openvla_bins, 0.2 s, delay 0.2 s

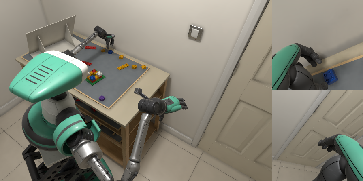R 159 96 934, 20 55 81, 78 -59 20, 96, tips 15 -12 123, 21 106 124, 4 106 125, -13 107 122, -28 104 102. L -221 -377 1710, -2 68 73, -39 66 -64, 43, tips 15 -18 124, 24 -76 125, 7 -76 125, -10 -40 66, -21 -39 59. Base. Camera 1071, 2 -69 -73

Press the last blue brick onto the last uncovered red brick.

128 128 128 128 128 128 255 128 128 128 128 128 128 128 128 128 128 128 128 128 128 128 128 136 138 128 128 128 115 128 128 128 128 128 128 128 128 128 128 128 128 128 128 128 128 128 128
